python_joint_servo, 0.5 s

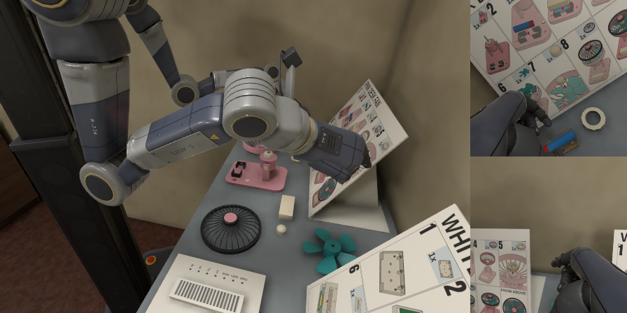R joints 18 -4 13 121 32 -73 22, 446 -267 238, 38 55 -74, 82 -57 0, 72, tips 15 -12 123, 15 106 124, 6 44 75, -10 40 66, -21 39 60. L joints 7 26 -7 66 28 -63 -33, 576 138 70, -5 -9 -99, -87 49 0, 21, tips 15 -22 124, 15 -71 125, 6 -44 75, -10 -40 66, -21 -39 60. Torso joints 684. Base. Camera 191 -602 490, 17 83 -54, 98 -22 -3
right.servo_j([0.317, -0.064, 0.225, 2.114, 0.552, -1.272, 0.388])
right.gripper.move(0.072)
right.move_thumb(0.015, -0.012, 0.123)
right.move_index(0.015, 0.106, 0.124)
right.move_middle(0.006, 0.044, 0.075)
right.move_ring(-0.010, 0.040, 0.066)
right.move_little(-0.021, 0.039, 0.060)
left.servo_j([0.114, 0.457, -0.118, 1.144, 0.484, -1.092, -0.585])
left.gripper.move(0.021)
left.move_thumb(0.015, -0.022, 0.124)
left.move_index(0.015, -0.071, 0.125)
left.move_middle(0.006, -0.044, 0.075)
left.move_ring(-0.010, -0.040, 0.066)
left.move_little(-0.021, -0.039, 0.060)
torso.move(0.684)
base.move(0.000, 0.000, 0.000)

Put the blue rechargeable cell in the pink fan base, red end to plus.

right.move_index(0.016, 0.106, 0.124)
right.move_little(-0.021, 0.040, 0.061)
left.servo_j([0.106, 0.492, -0.112, 0.958, 0.529, -0.957, -0.671])
left.gripper.move(0.020)
left.move_ring(-0.010, -0.040, 0.065)
left.move_little(-0.020, -0.039, 0.060)
